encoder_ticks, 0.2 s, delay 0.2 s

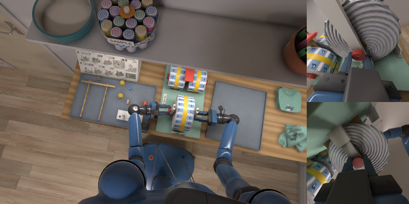R joints 14 7 67 80 -105 97, 435 -86 121, -5 99 -10, -91 -1 42, 35. L joints 15 -5 90 71 -88 -131, 441 95 118, 25 -91 -33, -83 -2 -56, 35. Torso joints 837. Base. Camera 208 147 1312, 22 4 -98, 19 -98 0
2208,2131,2808,2954,855,3150,35,2220,1988,3077,2852,1044,558,35,837,0,0,2048

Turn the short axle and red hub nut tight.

2205,2162,2746,2974,813,3654,28,2229,1967,3066,2906,1087,350,29,837,0,0,2048
